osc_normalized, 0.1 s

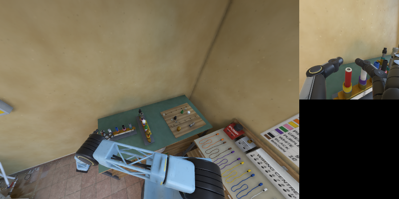R 416 705 197, 99 -7 8, -7 -100 1, 35, tips 0 -30 176, 30 124 157, 0 28 178, -30 124 157. Base. Head 3 47. Camera 20 209 1104, 68 4 -73, 5 -100 0

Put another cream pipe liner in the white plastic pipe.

[0.030, -0.057, 0.127, 0.038, 0.022, -0.017, 0.54, 0.000, 0.000, 0.000, 0.000, 0.000, 0.000, 0.000, 0.000, 0.000, 0.000, 0.000, 0.000, 0.000, 0.000, 0.000, 0.000, 0.000]
